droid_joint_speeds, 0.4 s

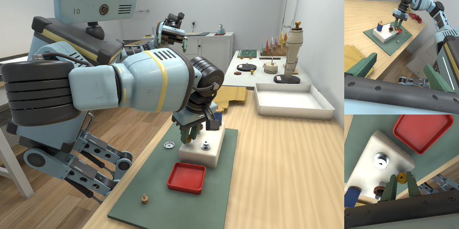R joints -20 112 50 104 120 -82 -92, 455 -366 88, -15 27 -95, -87 -50 -1, 23. L joints 105 48 -43 111 -53 71 -14, 446 102 281, -11 -89 -44, -96 -2 29, 110. Torso joints 315. Camera 397 -863 420, 2 89 -45, 100 -6 -6

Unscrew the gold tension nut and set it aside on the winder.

[0.30, 0.34, -0.25, 0.95, -1.41, -0.05, 1.32, 1.00, 0.00, 0.00, 0.00, 0.00, 0.00, 0.00, 0.00, 0.00, 0.001]
